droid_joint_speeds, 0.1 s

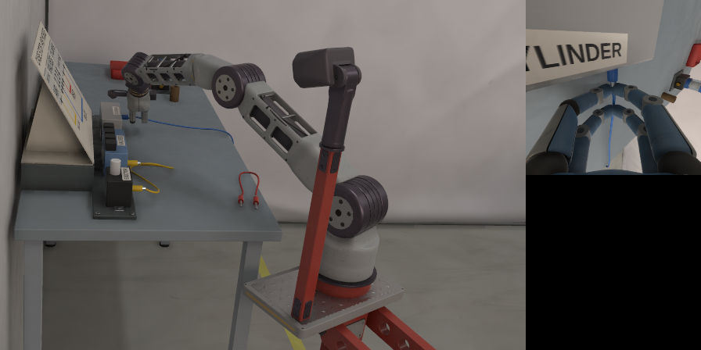R joints -11 59 45 -36 51 55, 1193 50 899, 53 -36 -77, 69 -33 64, 0, tips 17 -9 147, 18 6 147, -18 5 147, -18 -5 147. Torso joints 283. Base. Camera -600 1148 1596, 68 -63 -38, -63 -76 13

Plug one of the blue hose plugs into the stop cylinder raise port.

[0.00, 0.00, 0.00, 0.00, 0.00, 0.00, 1.00, 0.000, 0.000, 0.000, 0.000, 0.000, 0.000, 0.000, 0.000, 0.000, 0.000, 0.000, 0.000, 0.000, 0.000, 0.000, 0.00]
